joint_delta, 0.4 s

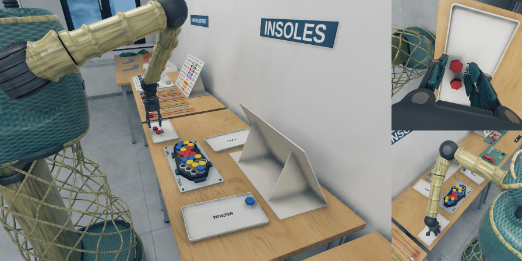R joints 108 -7 48 111 -85 -44 25, 491 190 54, 0 -1 -100, 99 -10 0, 48. Torso joints 807. Base. Camera 329 -1034 641, 28 84 -47, 94 -34 -4

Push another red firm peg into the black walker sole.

R491500496498490501500492 B500500500
